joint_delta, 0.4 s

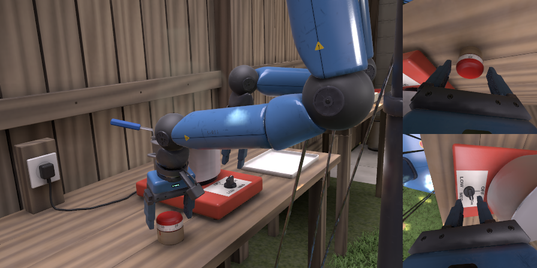R joints -43 -19 115 -11 -91 129, 298 -71 130, 20 -7 -98, 98 5 19, 34. L joints -6 -19 102 10 -67 -32, 363 153 59, 25 -18 -95, 57 82 0, 83. Torso joints 800. Base. Camera -75 762 423, 48 -85 -23, -88 -48 -6

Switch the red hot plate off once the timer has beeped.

R500500499500500500500 L515473585501441494500 B500500500
